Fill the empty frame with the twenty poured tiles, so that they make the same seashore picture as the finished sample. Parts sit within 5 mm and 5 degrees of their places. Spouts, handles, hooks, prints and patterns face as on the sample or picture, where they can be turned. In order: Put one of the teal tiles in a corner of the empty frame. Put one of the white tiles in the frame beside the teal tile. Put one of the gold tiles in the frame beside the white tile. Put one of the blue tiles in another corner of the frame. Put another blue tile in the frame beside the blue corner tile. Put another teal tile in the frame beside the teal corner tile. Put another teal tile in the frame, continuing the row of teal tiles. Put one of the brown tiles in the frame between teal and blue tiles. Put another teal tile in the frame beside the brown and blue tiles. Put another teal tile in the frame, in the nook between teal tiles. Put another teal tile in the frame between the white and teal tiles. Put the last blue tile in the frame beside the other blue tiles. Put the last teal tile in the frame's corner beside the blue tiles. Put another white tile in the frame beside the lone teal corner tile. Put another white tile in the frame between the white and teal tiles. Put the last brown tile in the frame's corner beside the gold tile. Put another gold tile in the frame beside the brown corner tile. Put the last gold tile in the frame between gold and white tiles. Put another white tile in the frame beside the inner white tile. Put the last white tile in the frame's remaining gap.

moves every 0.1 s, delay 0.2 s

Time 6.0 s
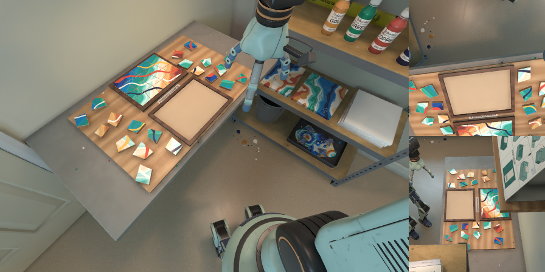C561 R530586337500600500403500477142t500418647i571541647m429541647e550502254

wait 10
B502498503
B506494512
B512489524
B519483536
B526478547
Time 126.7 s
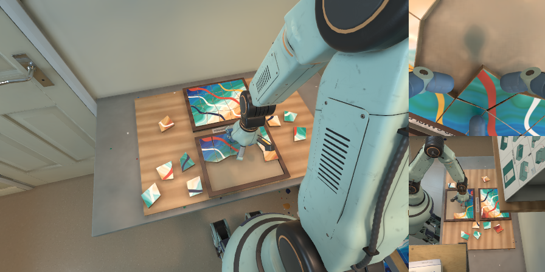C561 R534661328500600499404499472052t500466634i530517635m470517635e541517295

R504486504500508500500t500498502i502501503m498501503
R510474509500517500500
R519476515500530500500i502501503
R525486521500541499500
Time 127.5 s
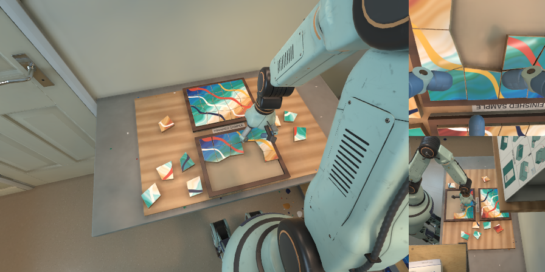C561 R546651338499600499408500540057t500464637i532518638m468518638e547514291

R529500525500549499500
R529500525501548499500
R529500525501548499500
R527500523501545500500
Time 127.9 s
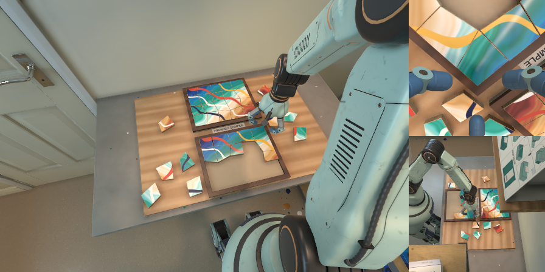C561 R559651349500600499459501591057t500464637i532518638m468518638e552517297

R521500518501535500500
R514500512500523499500
R506500506500511499500
hold
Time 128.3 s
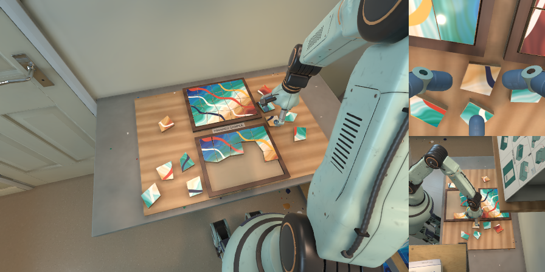C561 R570651359500600499520501598057t500464637i532518638m468518638e557522303

hold
hold
B499499500
R500500500 B495495500
B486488500
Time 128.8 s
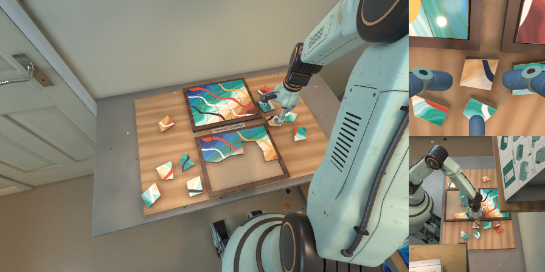C561 R570651359500600500522500598057t500464637i532518638m468518638e557522303

B477480500
B470474500
B467470500
B467471500
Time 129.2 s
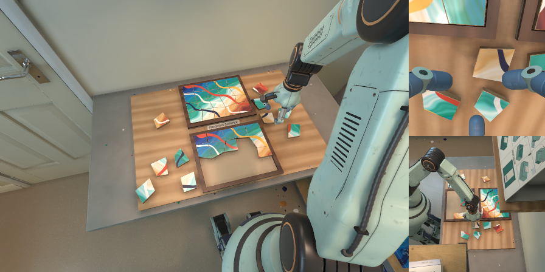C561 R571651359500600499522500598057t500464637i532518638m468518638e556522304

B471474500
B476479500
B485487499
hold
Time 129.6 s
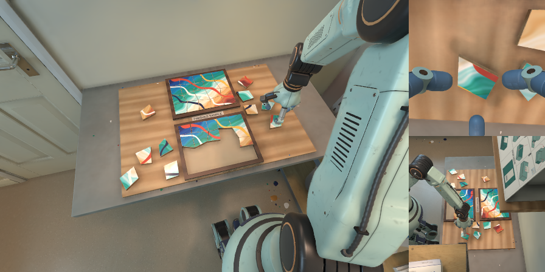C561 R570651359500600500522500598057t500464637i532518638m468518638e557522304

hold
hold
hold
hold
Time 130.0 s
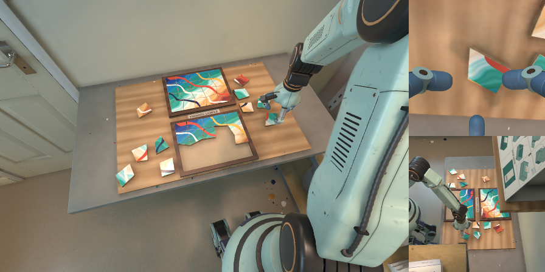C561 R571651359500600500522500598057t500464637i532518638m468518638e558522303

hold
hold
R499510500
R499520499
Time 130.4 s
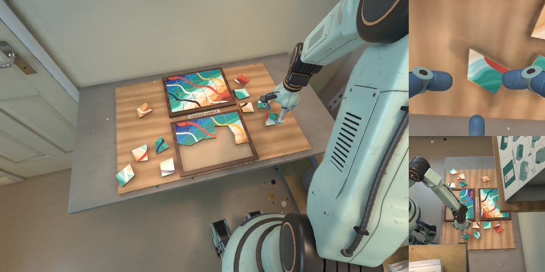C561 R570651359500600500522500598057t500464637i532518638m468518638e557522303

R499524499
R500522499
R500513499
hold
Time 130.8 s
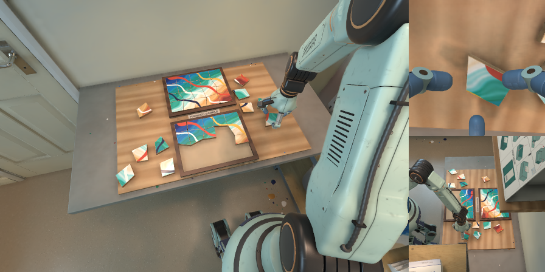C561 R570660358500600500522500598057t500464637i532518638m468518638e558526309

hold
R500504500
R500508500
R500510500
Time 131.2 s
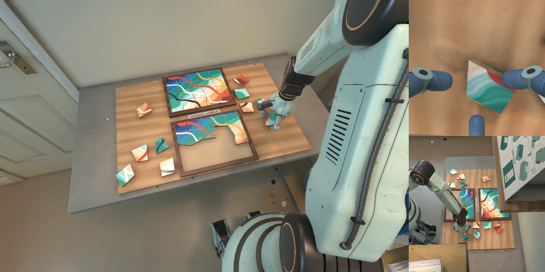C561 R570662358500600500522500598057t500464637i532518638m468518638e558527310

R500509500
R500507500
R500504500
hold
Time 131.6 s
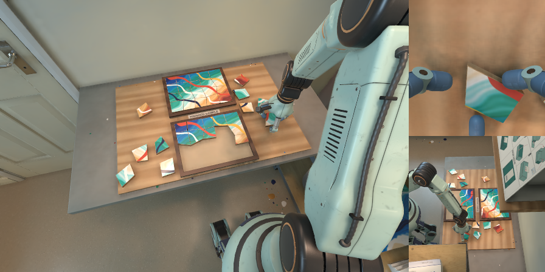C561 R570666358500600500522500598057t500464637i532518638m468518638e558529312

hold
R500500501t500502499i495497494m505497494
Rt500506496i489494495m511494495
R500500501t500508496
Rt500500499i499501500m501500500
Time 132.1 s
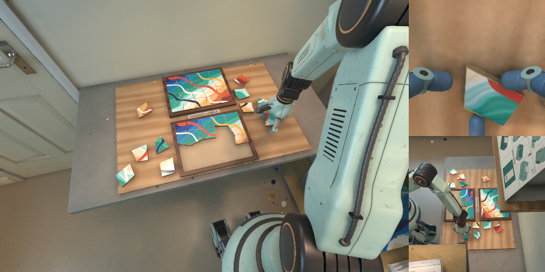C561 R570666359500600500522500598050t500467636i529516635m471516635e559530312

Rt500500501i496500499m504500499
Rt500501500i493498497m508498497
Rt500504499i491496497m509496497
hold
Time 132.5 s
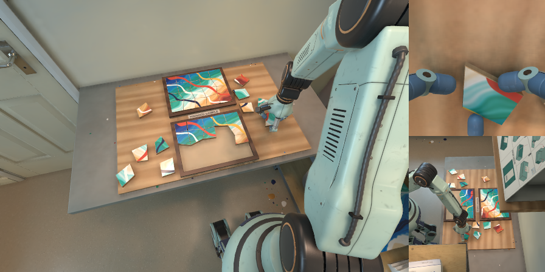C561 R570666359500600500522500598048t500469635i529515635m471515635e559530312

hold
hold
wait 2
R500496500
R500491500
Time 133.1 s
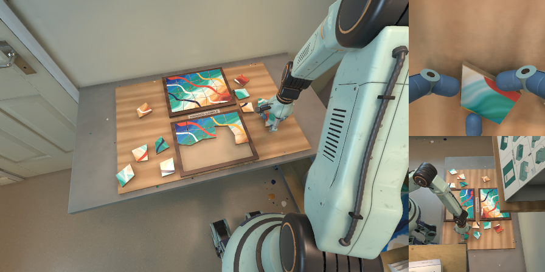C561 R570666359500600500522500598044t500473633i529513635m471513635e559530312

R496482499500495500500
R490476497500489500500
R480479494500479500500
R471487492500468500500
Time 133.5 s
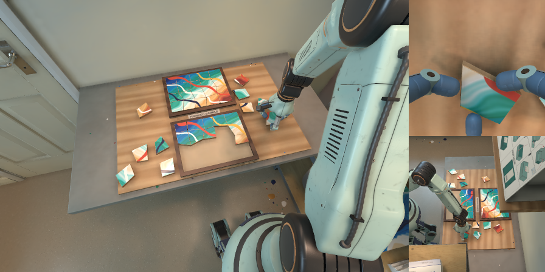C561 R569660358500600500517500599044t500473633i529513635m471513635e557525307

R463494491500460500500
R458498489500454500500
R456500488500451500500
R456500489500452500500
